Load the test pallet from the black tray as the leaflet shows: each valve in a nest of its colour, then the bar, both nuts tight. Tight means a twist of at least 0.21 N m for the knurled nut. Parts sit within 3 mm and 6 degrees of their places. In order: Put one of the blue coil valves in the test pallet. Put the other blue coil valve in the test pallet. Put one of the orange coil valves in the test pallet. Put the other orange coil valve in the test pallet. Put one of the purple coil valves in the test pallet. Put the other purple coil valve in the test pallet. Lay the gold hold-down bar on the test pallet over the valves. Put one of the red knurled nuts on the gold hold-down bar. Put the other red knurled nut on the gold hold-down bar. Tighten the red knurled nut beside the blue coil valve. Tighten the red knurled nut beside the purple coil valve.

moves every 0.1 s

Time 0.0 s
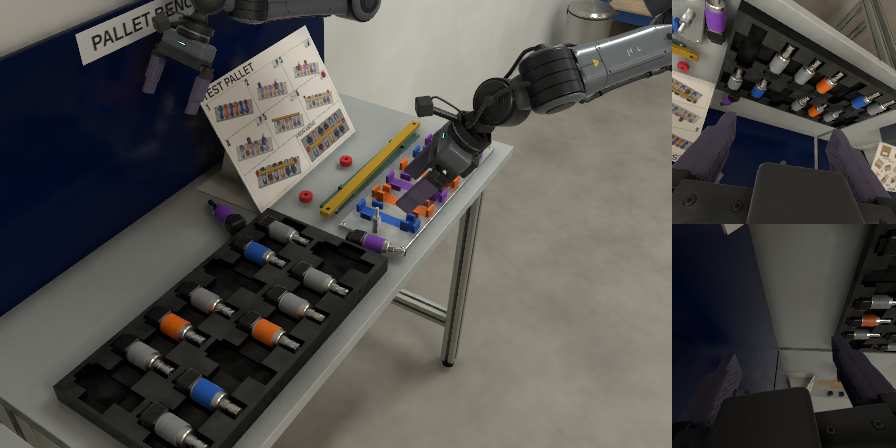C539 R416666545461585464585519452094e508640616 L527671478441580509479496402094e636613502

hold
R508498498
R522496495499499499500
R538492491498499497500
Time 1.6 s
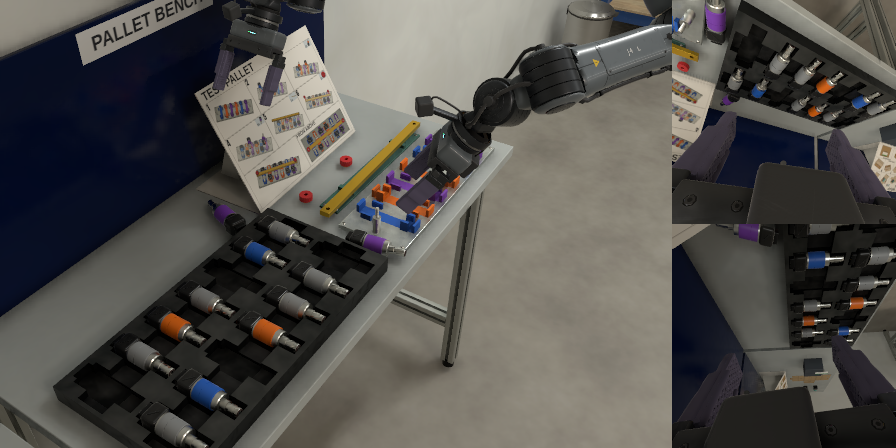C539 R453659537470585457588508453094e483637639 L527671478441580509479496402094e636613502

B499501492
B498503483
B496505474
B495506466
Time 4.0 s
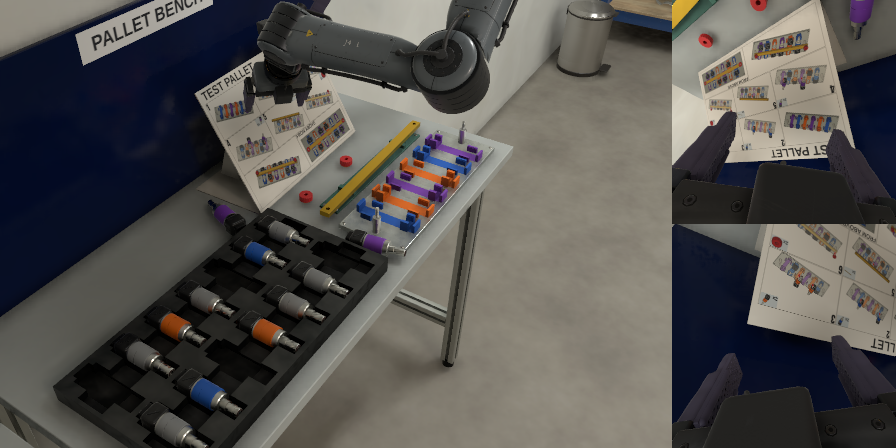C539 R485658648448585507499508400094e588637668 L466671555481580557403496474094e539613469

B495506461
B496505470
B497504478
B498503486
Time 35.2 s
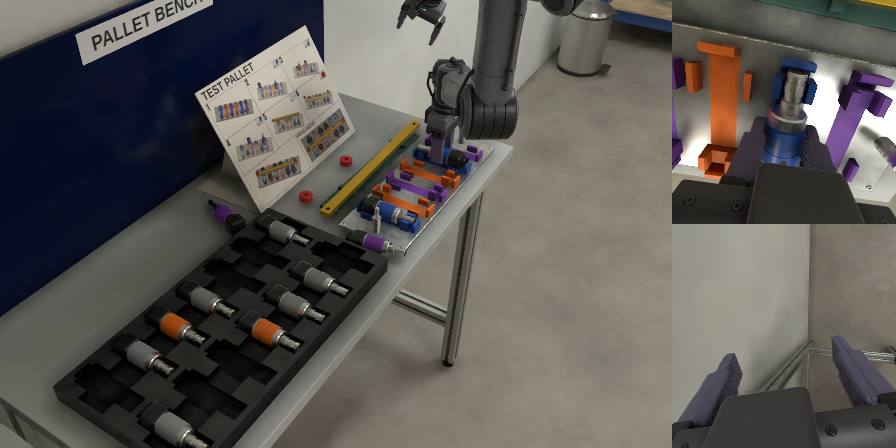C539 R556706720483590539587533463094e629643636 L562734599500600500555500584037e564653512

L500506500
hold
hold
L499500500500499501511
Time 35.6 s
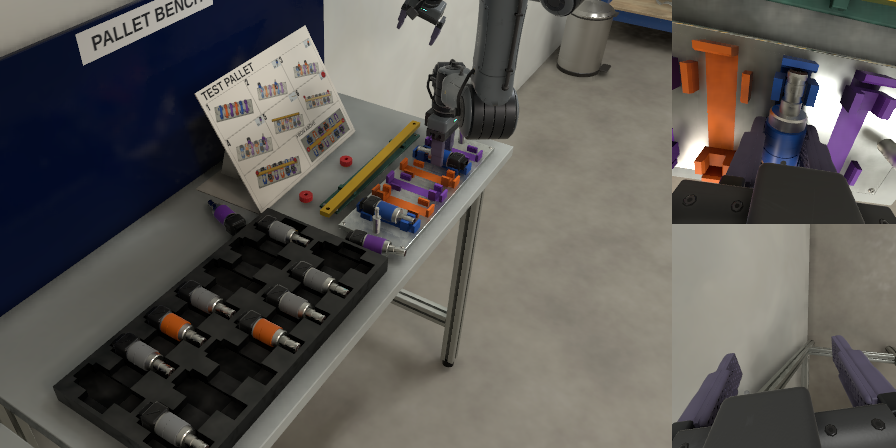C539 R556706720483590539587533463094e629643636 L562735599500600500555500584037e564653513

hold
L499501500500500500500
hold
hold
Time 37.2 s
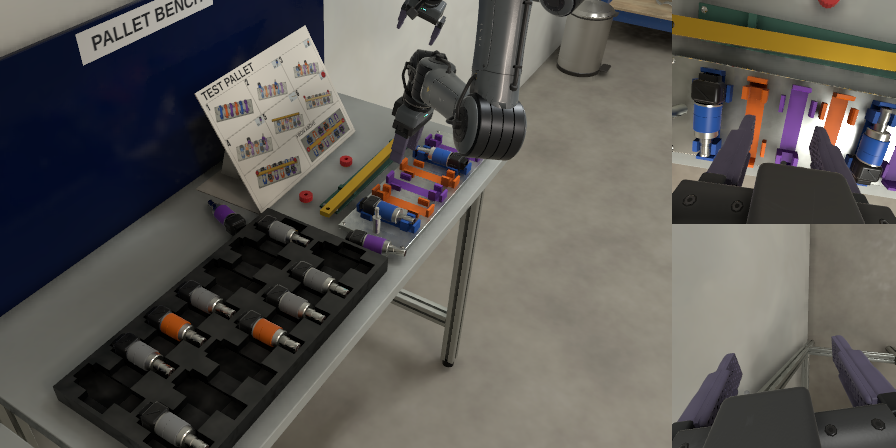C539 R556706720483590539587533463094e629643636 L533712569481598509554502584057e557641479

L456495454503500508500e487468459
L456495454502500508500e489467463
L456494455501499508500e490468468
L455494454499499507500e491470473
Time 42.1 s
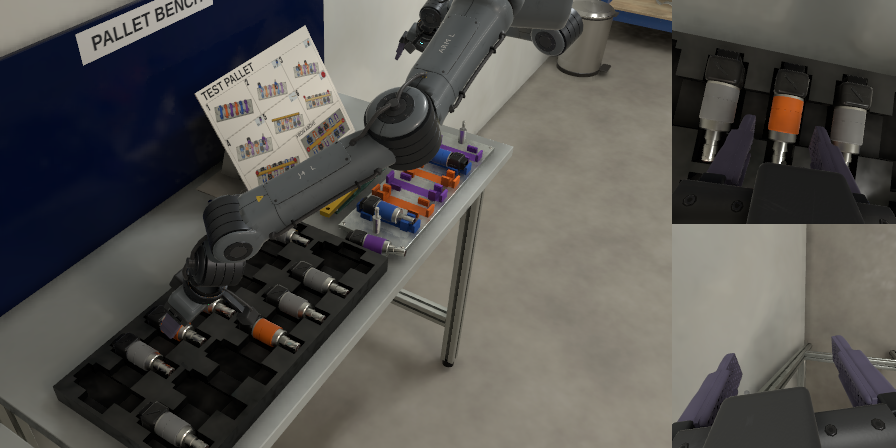C539 R556730720483590539587533463094e629668636 L429725456457586528554500584057e521630461

L490522510
L491518507
L495510502
L498503500
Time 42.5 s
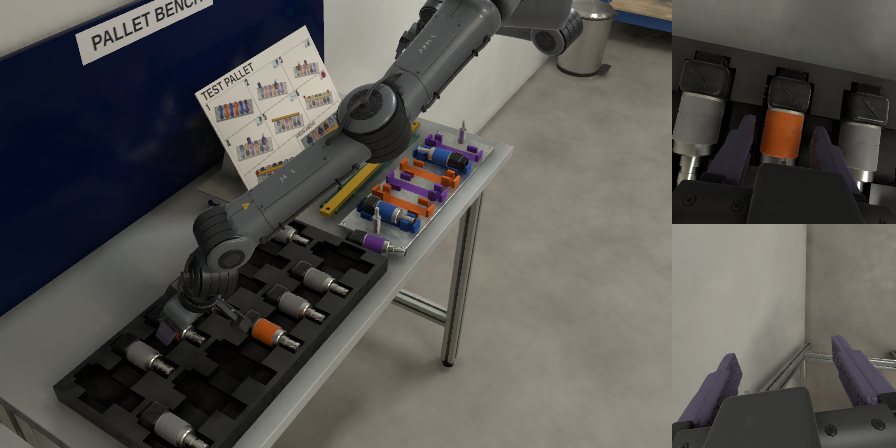C539 R556730720483590540587533463094e629668636 L425732459457586528554500584057e512634470

hold
L500500501500501501500
hold
L500500500500500500500
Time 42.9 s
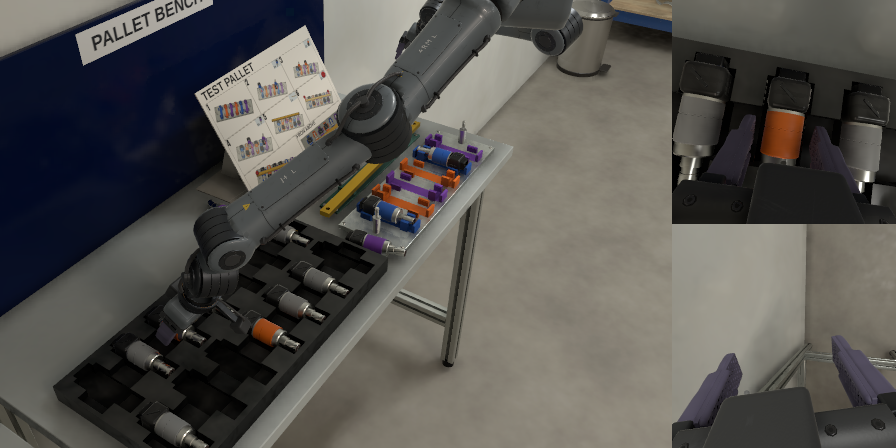C539 R556730720483590539587533463094e629668636 L425733459457585528555500583057e512634470

hold
hold
L500501500500500500460
L500501500500500500460
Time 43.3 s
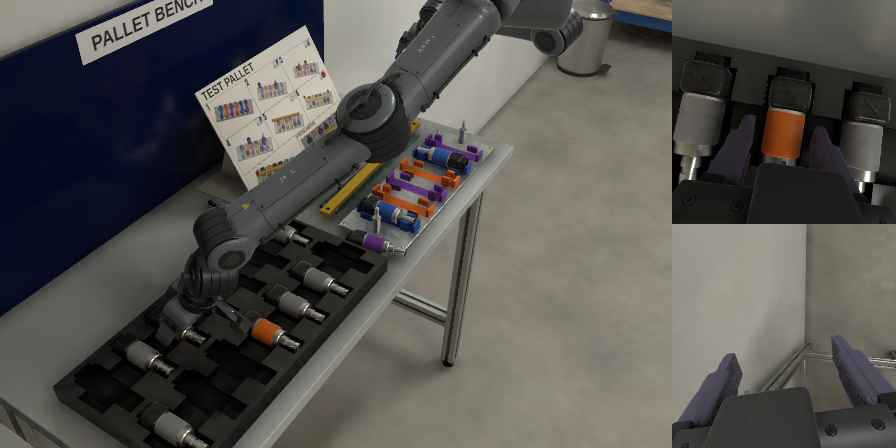C539 R556730720483590539587533463094e629668636 L425733459457586528555500584057e512634471

L500500500500500500460
hold
L500500500500500500460
L500500501500500500462
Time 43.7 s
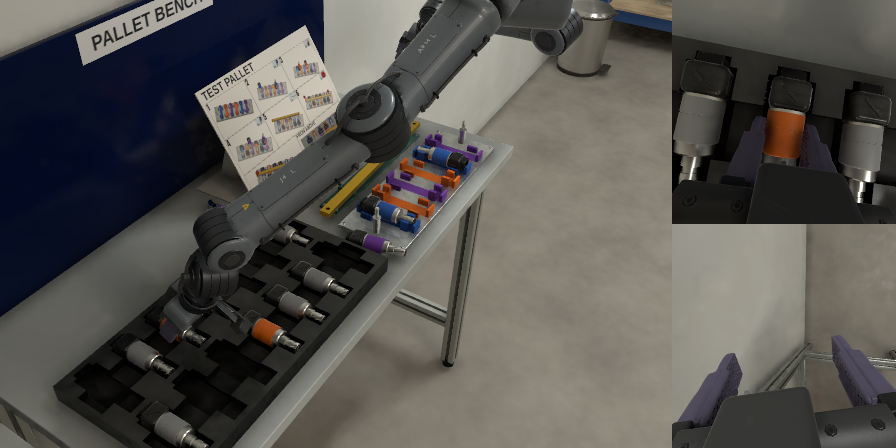C539 R556730720483590539587533463094e629668636 L425733459457586528555500584037e512634471

hold
L500500500
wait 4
R500498500 L500498499
R500493500e500492500 L500492499e499492500
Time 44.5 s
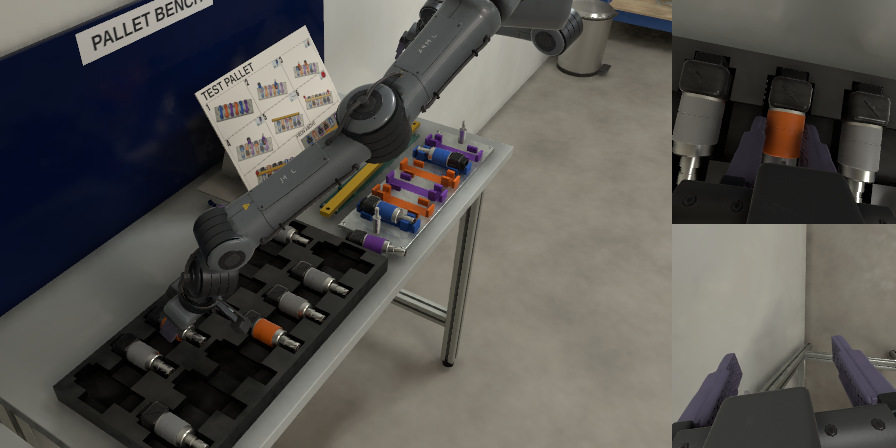C539 R556730720483590540587533463094e629668636 L425732459457586528555500584037e512634470

R499485499e500483501 L500484500e499483501
R499479500e500478500 L499477500e501478499
R500474500e499479498 L500473500e505477494
R500474500e499480498 L501473499e505477493
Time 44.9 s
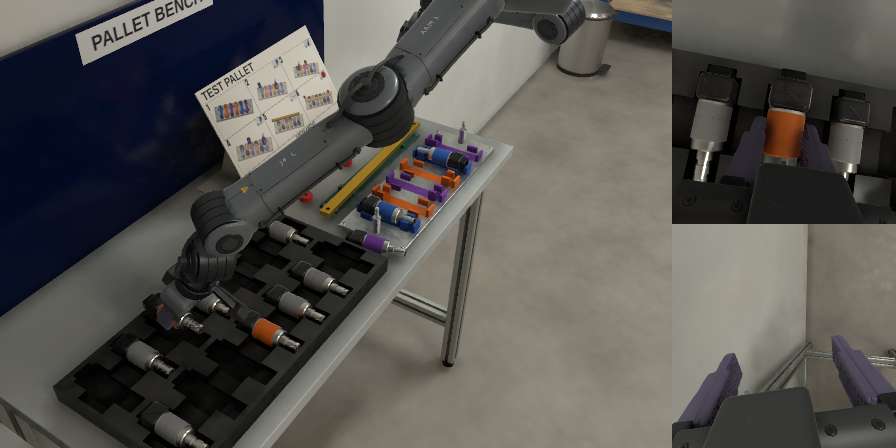C539 R556720720483590540587533463094e629659635 L425723459457586528555500584037e513625469

R500479499e500480500 L500477499e502478498
R500481500e500480500 L499479501e499479500
R500480500e500480500 L499479501e500479500
R500479500e500480500 L500479500e500480500
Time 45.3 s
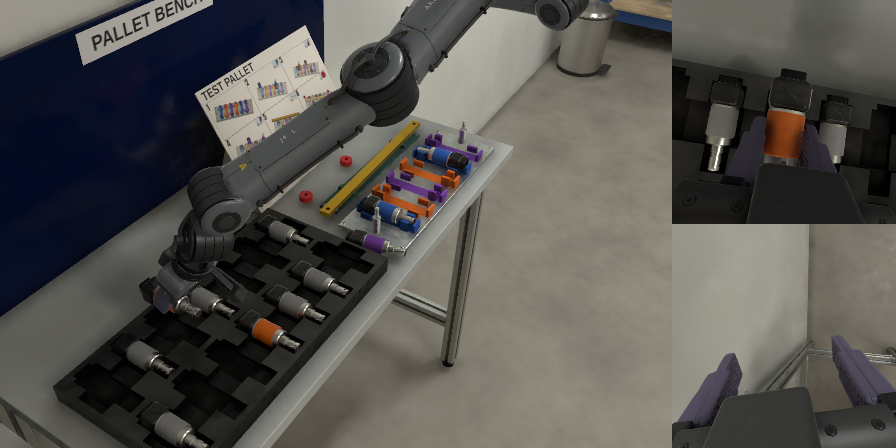C539 R556711720483590540587533463094e629650635 L425713459457586528555500584037e514616469

R500482499e501479501 L500482500e498480503
R500488500e502481503 L500488500e494483507
L499494500e495492506
Le499499502
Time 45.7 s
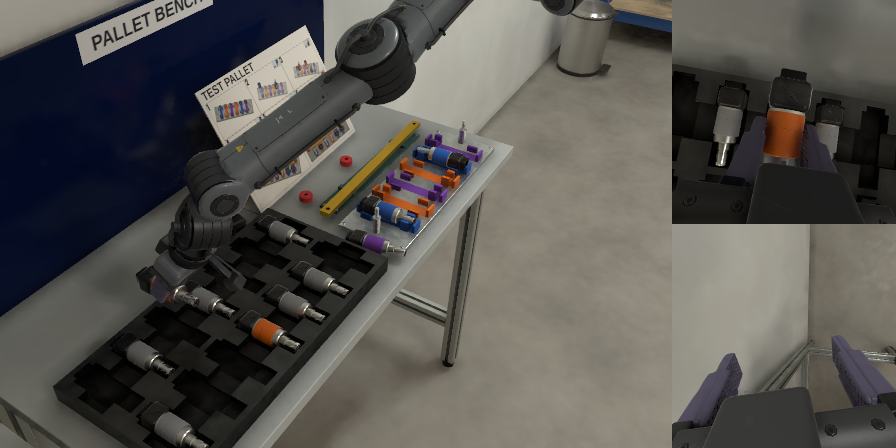C539 R556706720483590539587533463094e629643636 L425708459457586528555500584037e512609471

hold
hold
hold
L509500508
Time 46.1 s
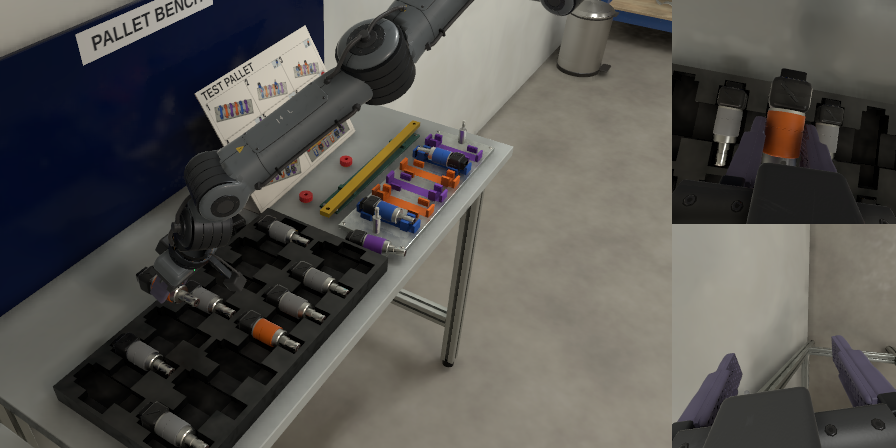C539 R556706720483590539587533463094e629643636 L426708460457586528555500584037e512609471

L518500517
L527500523
L530499530e541495470
L535499535e537492474
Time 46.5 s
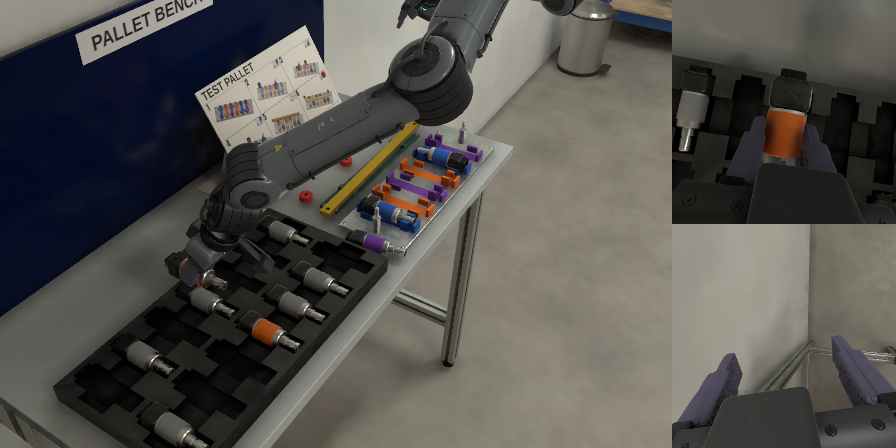C539 R556706720483590539587533463094e629643636 L438708471457586527555501584037e530610458

L540500540e534491478
L544501544
L545500545
L544500544
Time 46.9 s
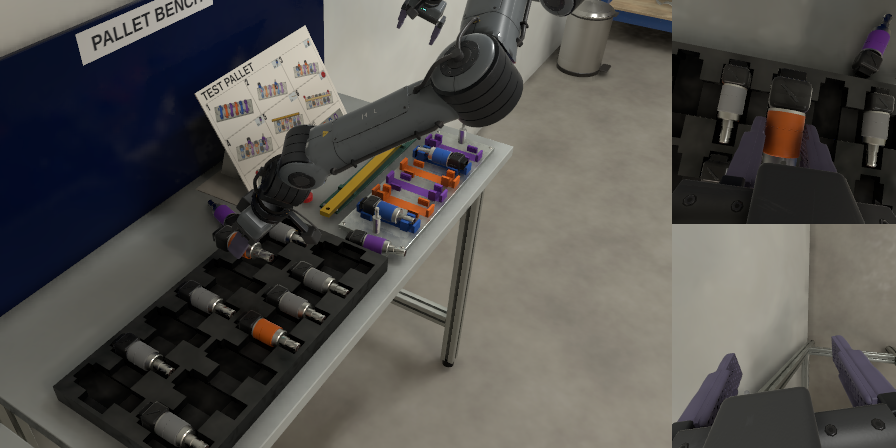C539 R556706720483590539587533463094e629643636 L457709490457586527554501584037e544606450

L544501544
L545501545
L544501544
L544501544
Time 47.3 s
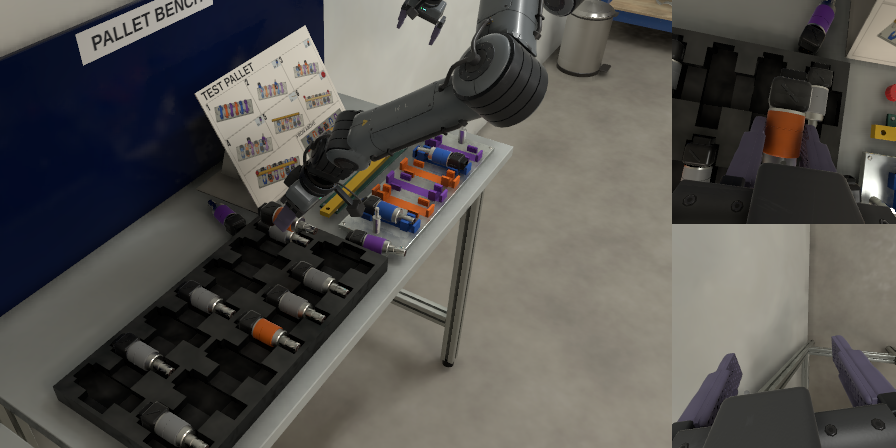C539 R556706720483590539587533463094e629643636 L476709510457586528555500584037e550605447

L544501544
L545501544
L545501544
L545501543
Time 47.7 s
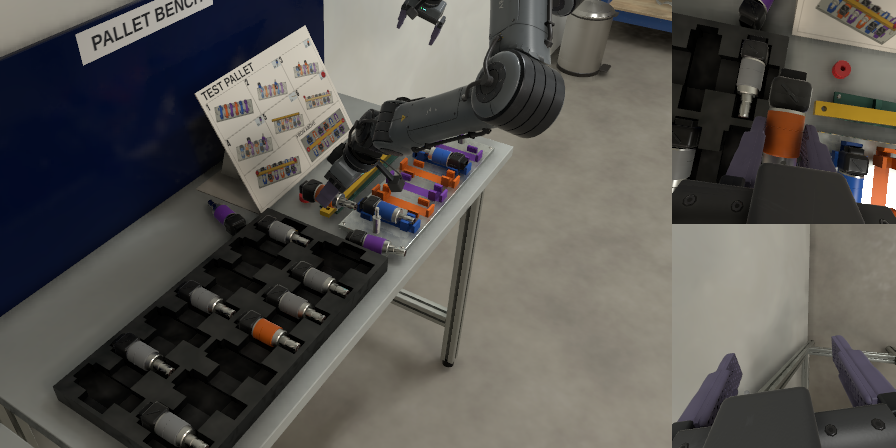C539 R556706720483590539587533463094e629643636 L496710530457586528555500584037e558611450

L544501543e520522513
L544501544e522525517
L544501544
L545501544
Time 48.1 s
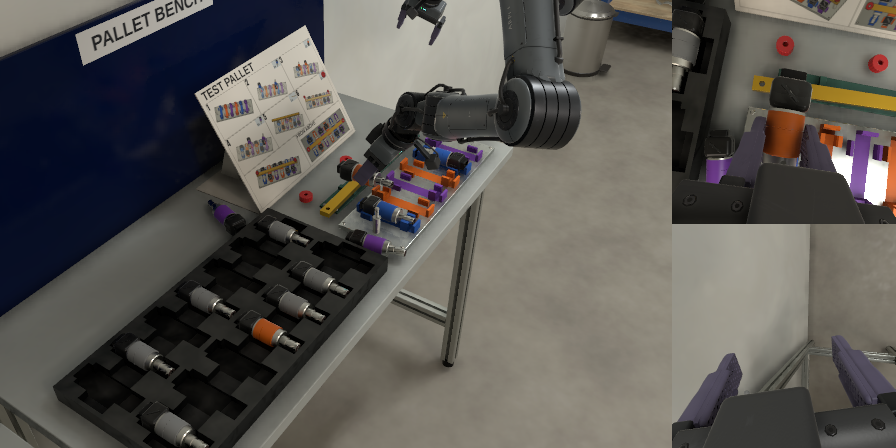C539 R556706720483590540587533463094e629643636 L515711549457586528555500584037e568622457

L545500544
L544500544
L544501543
L544502543
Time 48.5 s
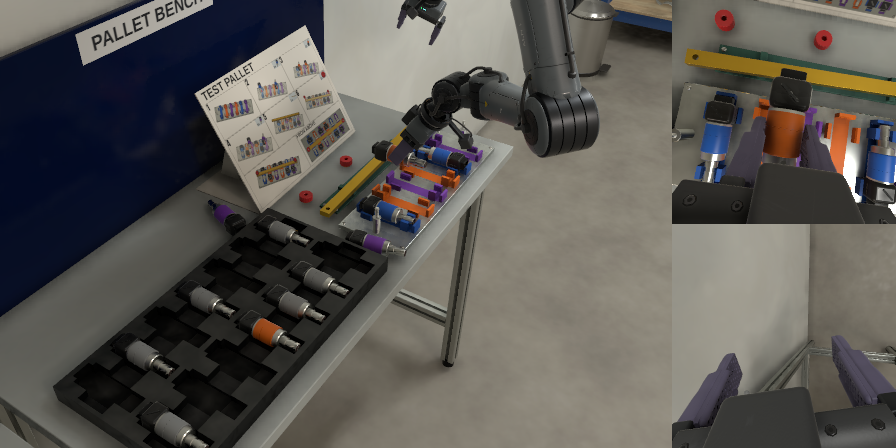C539 R556706720483590540587533463094e629643636 L535711569457586528555500584037e582635473

L544503542
L539509538
L530520529e514511531
L519526519
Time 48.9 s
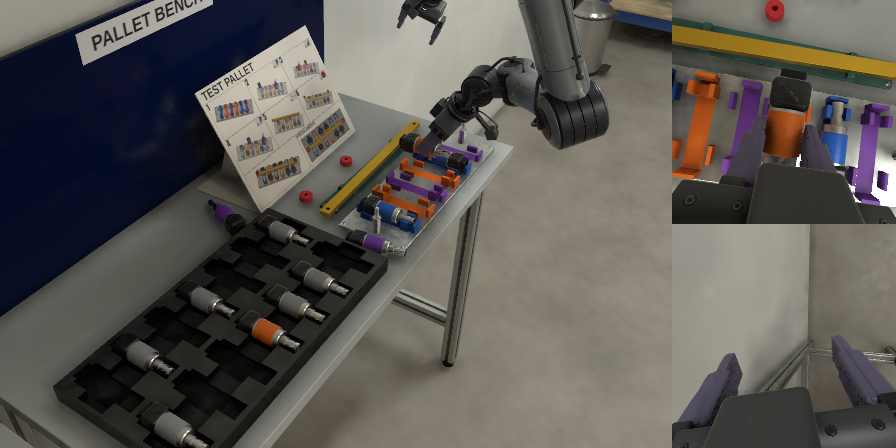C539 R556706720483590540587533463094e629643636 L550718584457586528555501584037e593642490

L509523510
L504515504
L501507500
L500501500
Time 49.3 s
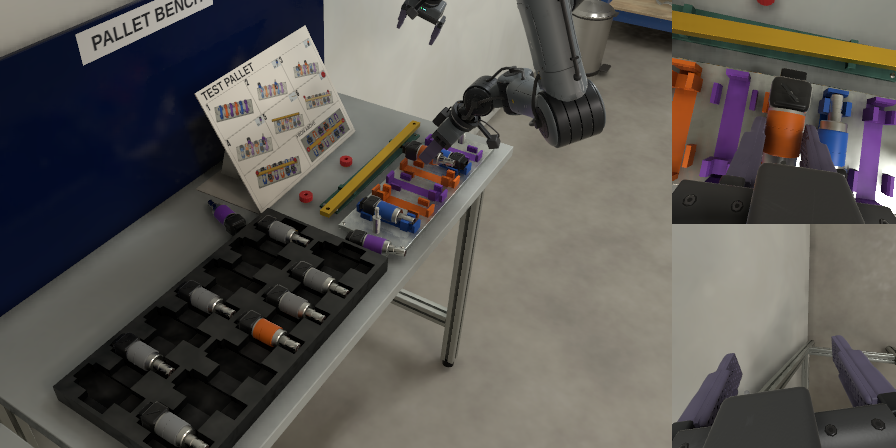C539 R556706720483590539587533463094e629643636 L552723586457586528555500584037e594643494

hold
hold
hold
L501507498
L502515498
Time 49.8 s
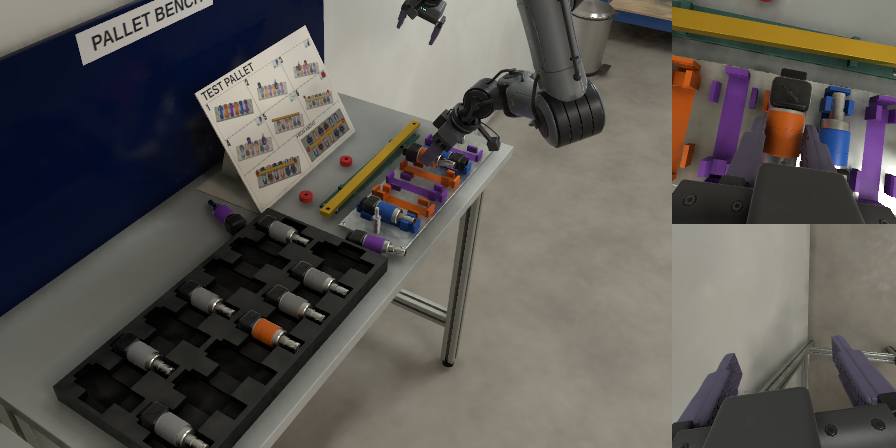C539 R556706720483590539587533463094e629643636 L552726586457586528555500584037e593643494

L502516499
L501513500
L500512499
L500510499
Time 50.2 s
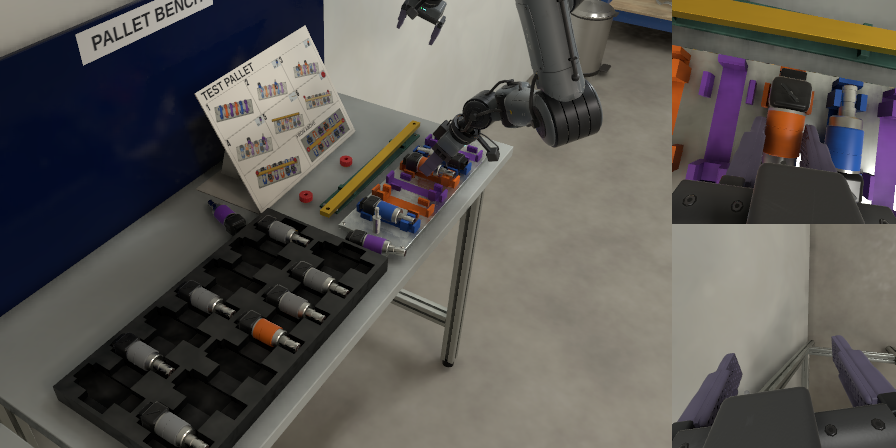C539 R556706720483590539587533463094e629643636 L553732585457586528555500584037e593644496

L500506500500500499500
hold
hold
L500500500500500500511
hold
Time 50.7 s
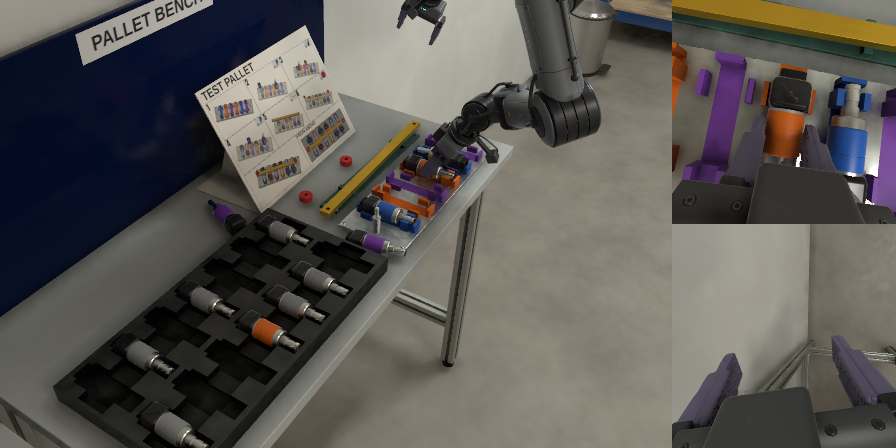C539 R556706720483590539587533463094e629643636 L553733586457586528555500584037e593644496

hold
hold
hold
hold
L501498499
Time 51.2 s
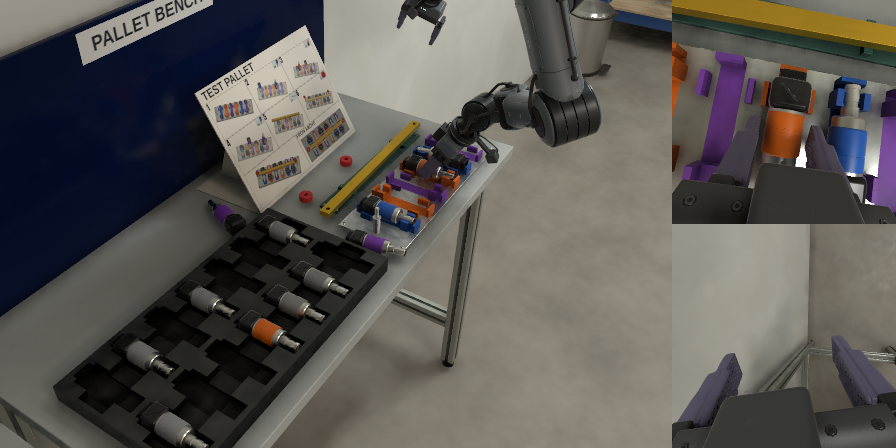C539 R556706720483590539587533463094e629643636 L553733586457586528555500584048e593644496

L505489496
L509477491
L505466481499500499500
L495461471498500498509e497486468
